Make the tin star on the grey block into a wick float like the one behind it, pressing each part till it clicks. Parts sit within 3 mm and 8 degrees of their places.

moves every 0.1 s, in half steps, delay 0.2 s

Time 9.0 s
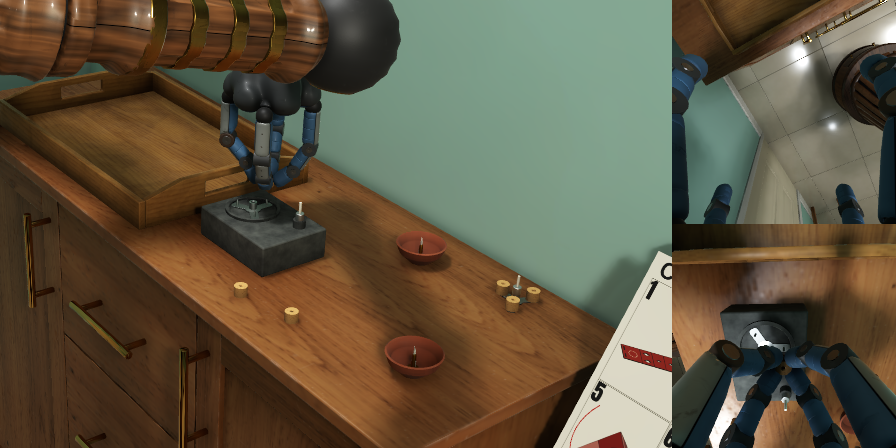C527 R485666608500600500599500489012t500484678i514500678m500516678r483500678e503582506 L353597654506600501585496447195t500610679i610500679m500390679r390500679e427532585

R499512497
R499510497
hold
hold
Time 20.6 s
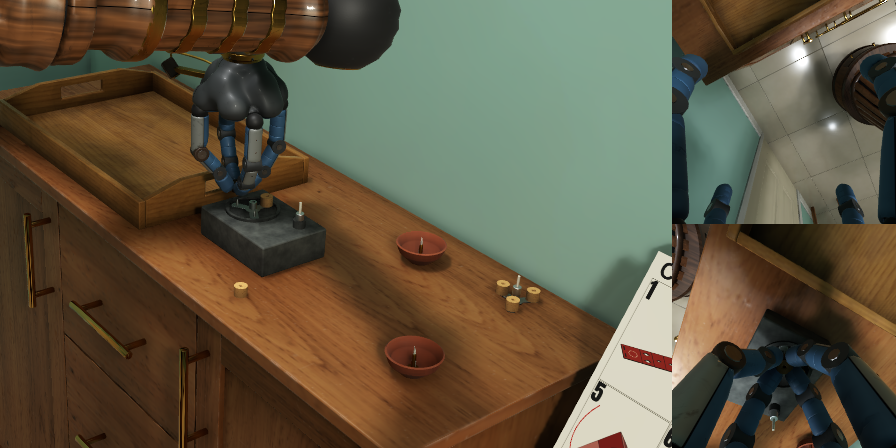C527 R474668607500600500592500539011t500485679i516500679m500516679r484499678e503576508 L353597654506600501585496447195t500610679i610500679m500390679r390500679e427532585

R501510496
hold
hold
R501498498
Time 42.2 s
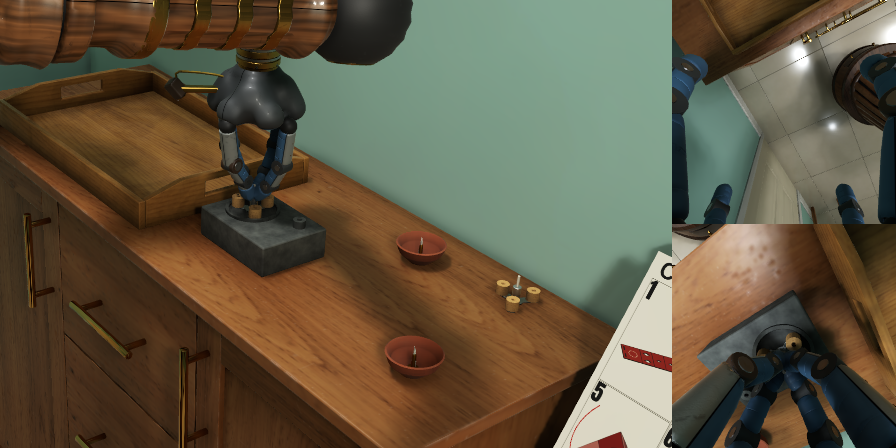C527 R480667604500600501561499579000t500493679i507501679m500510679r490501679e505573505 L353597653506600501585496447195t500610679i610500679m500390679r390500679e427532585

hold
Rm500481488
Rt500510494i486499492m500485492r514499492
R498510496t500504498i495500497m500495497r505500497
R499498497t500499500i501500500m500501500r499500500
R499498497t500499500i501500500m500501500r499500500
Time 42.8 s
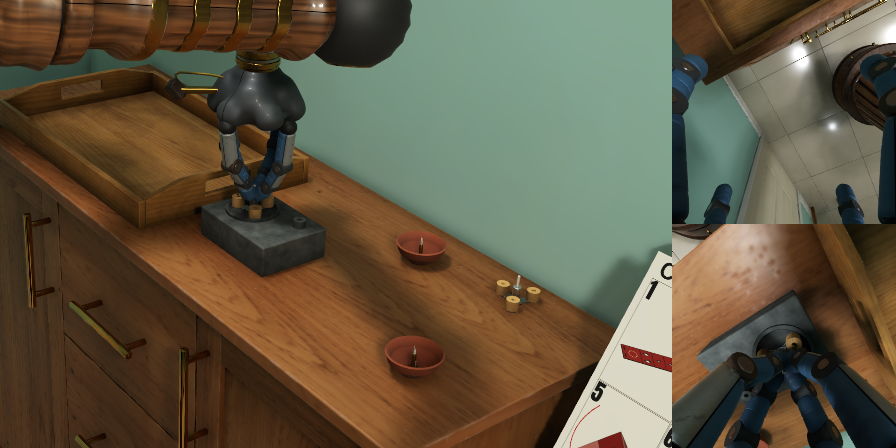C527 R480667604500600501561499579000t500493679i507501679m500510679r489501679e505573505 L353597654506600501585496447195t500610679i610500679m500390679r390500679e427532585

Rt500498500i502500500m500502500r498500500
R498498496t500498499i502500499m500502499r498500499
Rt500493499i506500499m500506499r495500499
R498490496t500486499i512500500m500511500r489500500
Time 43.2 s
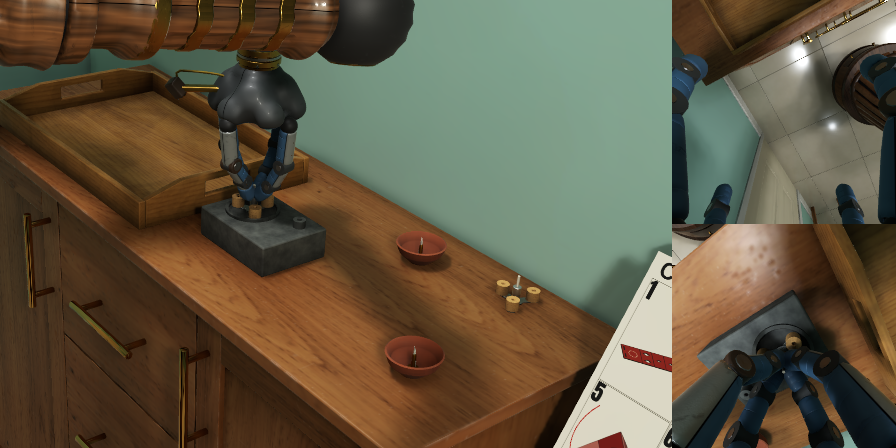C527 R480667604500600500561500579003t500490680i510501679m500513679r487501679e506573505 L353597654506600501585496447195t500610679i610500679m500390679r390500679e427532585

R499480497t500483499i516500500m500515500r485499500
R499462497t500483500i519500501m500518501r482499501
R499450497501500498500t500487500i516500500m500514500r485499500
R499440494509500497500t500493501i510499501m500508501r492500501
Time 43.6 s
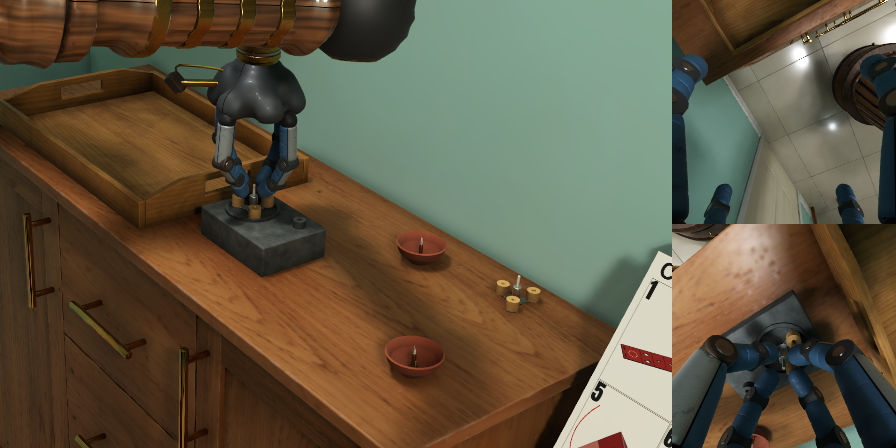C527 R479663604500600500561500579033t500473678i524501678m500526679r474500678e506570505 L353597654506600501585496447195t500610679i610500679m500390679r390500679e427532585

R497438491519500494500m500503500r498500500
R497434486526500491500
R492434480530500489500r501500500
R490436472532500488500e535472439
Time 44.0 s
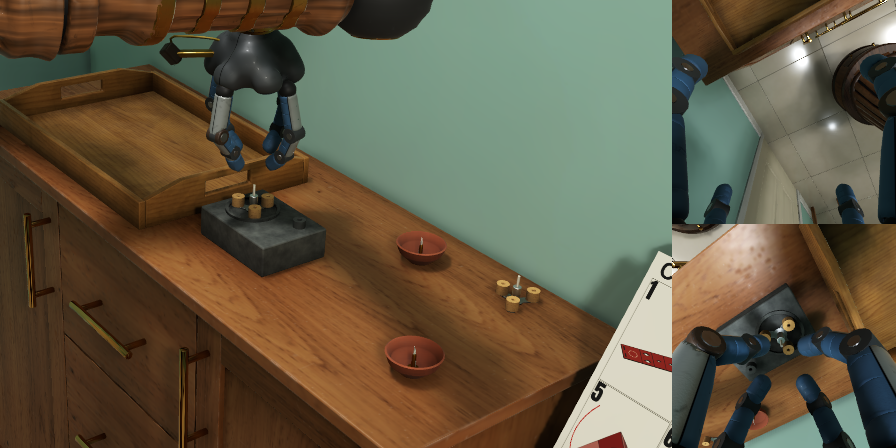C527 R479650603505599513561487578048t500466679i534500679m500534679r466500679e512562497 L353597654506600501585496447195t500610679i610500679m500390679r390500679e427532585

R486440464533500487500e535482432
R483452454533500487500
R481462450532500488500
R481480453528500490500
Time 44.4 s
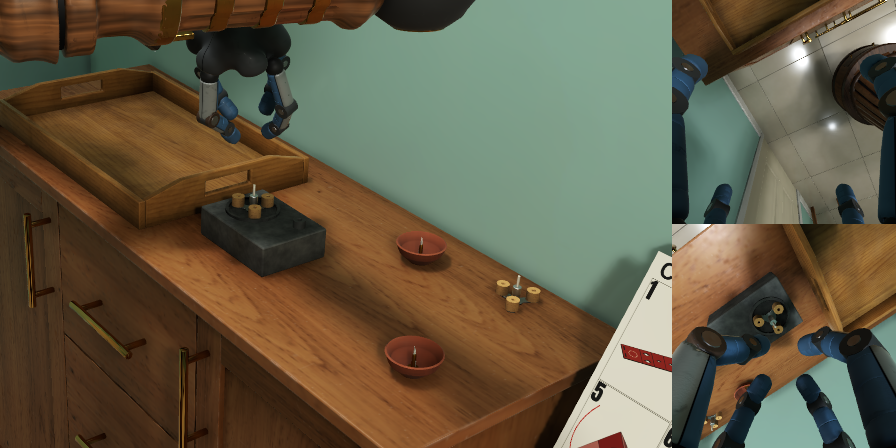C527 R477637597515592537558461572048t500466679i534500679m500534679r466500679e519556482 L353597654506600501585496447195t500610679i610500679m500390679r390500679e427532585

R484488460523500491500
R487496469516500494500
R492500480512500496500
R495500489
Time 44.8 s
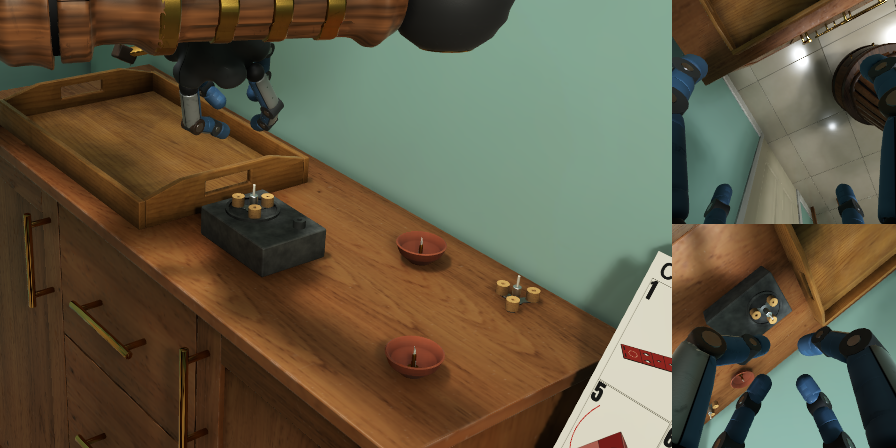C527 R474633589521582553555445563048t500466679i534500679m500534679r466500679e523558471 L353597654506600501585496447195t500610679i610500679m500390679r390500679e427532585

hold
hold
hold
hold
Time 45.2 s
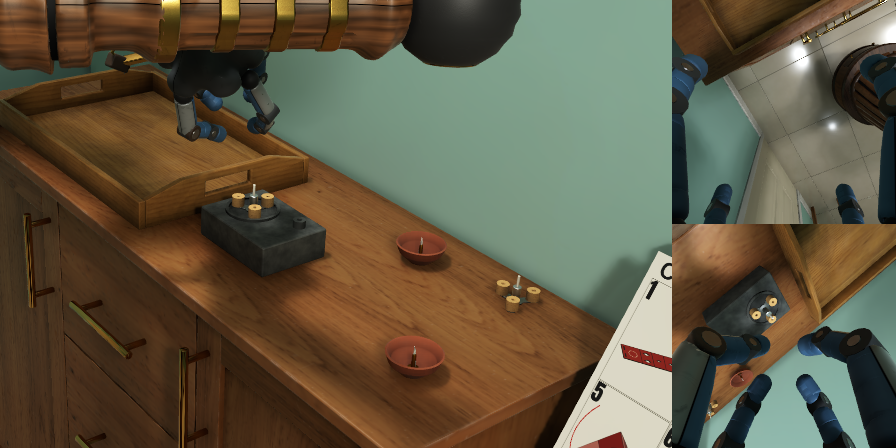C527 R473633588521581555555443562048t500466679i534500679m500534679r466500679e524559470 L353597654506600501585496447195t500610679i610500679m500390679r390500679e427532585

hold
hold
hold
hold
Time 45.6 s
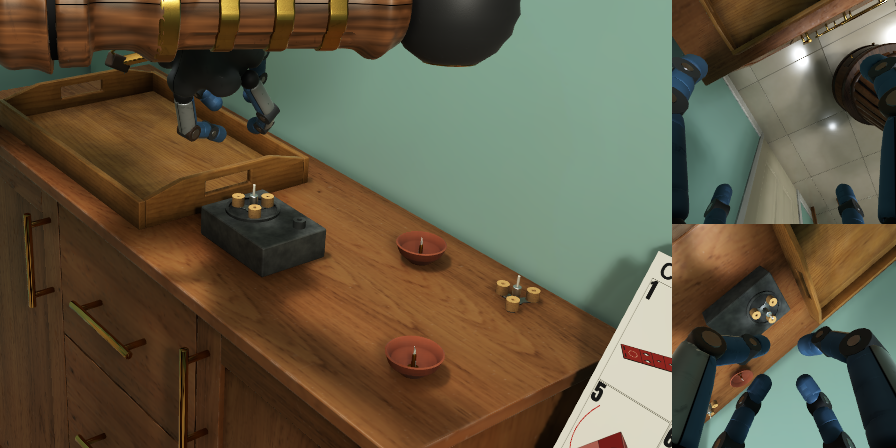C527 R473633588521581555555443562048t500466679i534500679m500534679r466500679e524559470 L353597654506600501585496447195t500610679i610500679m500390679r390500679e427532585

hold
hold
hold
hold
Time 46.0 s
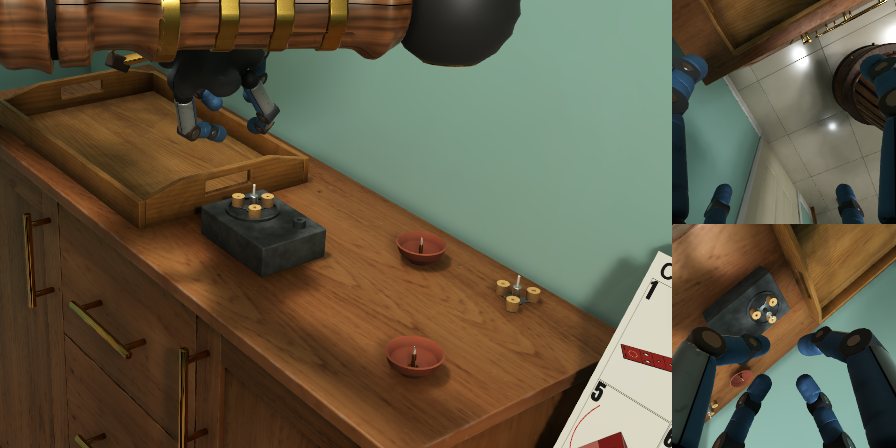C527 R473633588521581555555443562048t500466679i534500679m500534679r466500679e524559470 L353597654506600501585496447195t500610679i610500679m500390679r390500679e427532585

done
